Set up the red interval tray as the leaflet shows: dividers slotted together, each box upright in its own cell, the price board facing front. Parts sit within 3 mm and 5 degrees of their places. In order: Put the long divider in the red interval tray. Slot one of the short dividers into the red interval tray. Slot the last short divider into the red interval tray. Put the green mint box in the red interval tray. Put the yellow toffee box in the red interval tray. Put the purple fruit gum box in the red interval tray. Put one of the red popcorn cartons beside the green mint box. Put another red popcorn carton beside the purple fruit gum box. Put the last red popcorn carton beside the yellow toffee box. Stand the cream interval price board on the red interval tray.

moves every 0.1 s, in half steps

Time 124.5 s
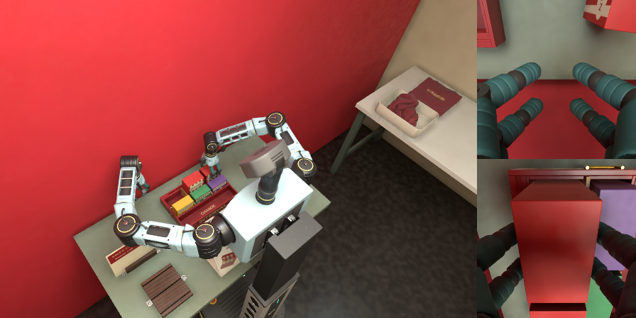C551 R493858511500600500565500424051t519467631i519534631m481534631r481467631e565777517 L413844462500600500424500435026t519521631i519479631m481480631r481521631e429786387

hold
hold
Rt500504500i500494500m500494499r500506499 L501498493t500506500i500493500m500493500r500507500
Rt500501500i500498500m500498500r500502500 L501498487t500518500i500482500m500481500r500519500
Rt500499500i500501500m500501500r500499500 L501498479500502500500t500526500i500474500m500473500r500526500
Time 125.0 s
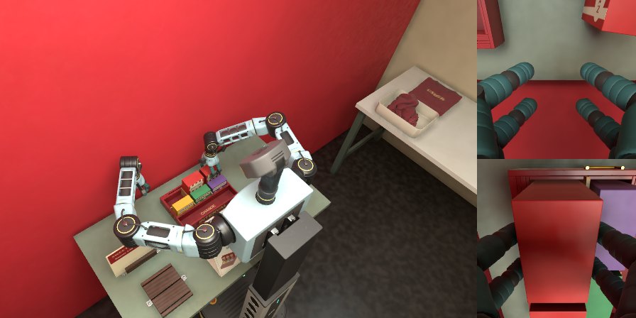C551 R493858511499600500565500424052t519467631i519535631m481535631r481467631e565777517 L413844462500600500424500435038t519528631i519473631m481474631r481527631e429786386

R501496499t500497500i500503500m500503500r500496500 L501498473
R504478498t500495500i500505500m500505500r500495500 L499496466500502500500r500513500
R506456500t500486500i500513500m500513500r500487500 L499496460500502500500
R516436501t500489500i500510500m500510500r500489500 L500494453500504500500m500498500
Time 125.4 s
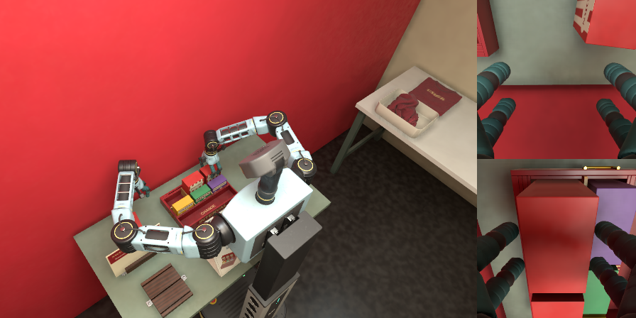C551 R493854511499600500565500424069t519457631i519543631m481543631r481458631e566776517 L413844456500600500423500437079t519548631i519453631m481452631r481547631e429786381

R527428503r500492500 L500494448
R538440506i500502500r500497500 L498494443500504500500
R543458507500500497500 L498494441499504499500
R533478506 L498494441499506499500
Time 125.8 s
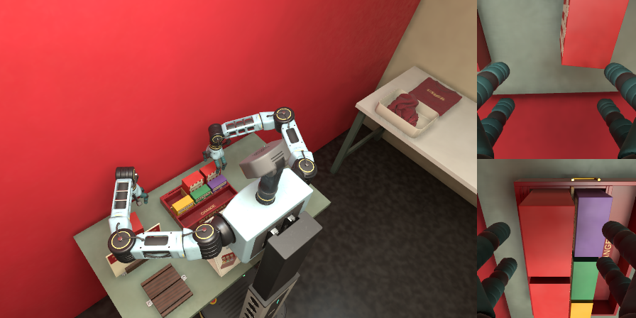C551 R499845512499600500565500424077t519453631i519547631m481547631r481453631e572771519 L412843446500600500421500438079t519548631i519452631m481452631r481548631e428785372

L497494442
L496494446500504500500
L497494451
L499496458500502500500
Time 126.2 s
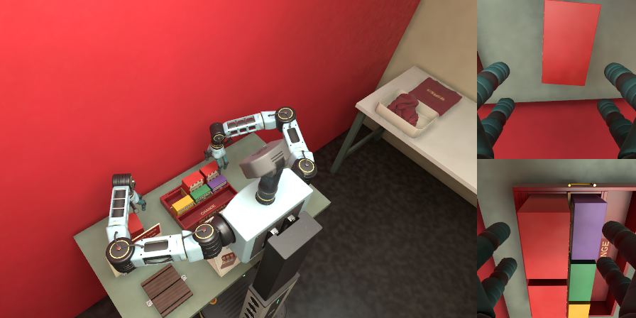C551 R500844512500600500565500424077t519453631i519547631m481547631r481453631e574771519 L411842439500600501420500440079t519548631i519452631m481452631r481548631e429783363

L500496465
L502496472499502499500
L501496479
hold
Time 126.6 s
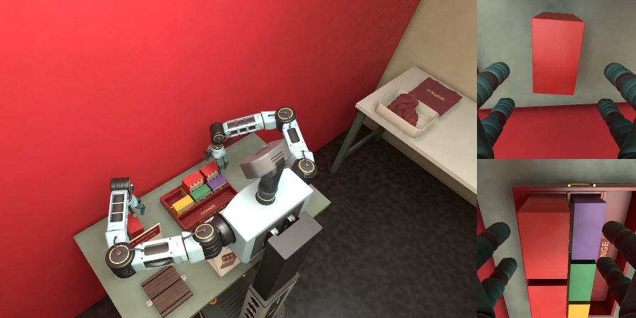C551 R500844512501600500565500424077t519453631i519547631m481547631r481453631e574771519 L411842433500600500419500441079t519548631i519452631m481452631r481548631e430782359

L501498493500502500500
hold
hold
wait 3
L504498501
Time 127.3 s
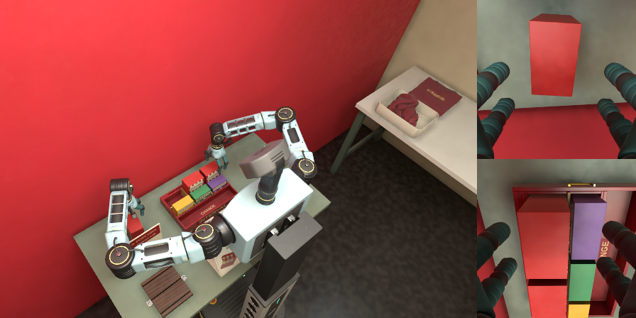C551 R500844512501600500565500424077t519453631i519547631m481547631r481453631e574771519 L411842432500600500419500442079t519548631i519452631m481452631r481548631e430782358

hold
hold
hold
L504516498t500494500i500505500m500505500r500496500
L507538498499502501500
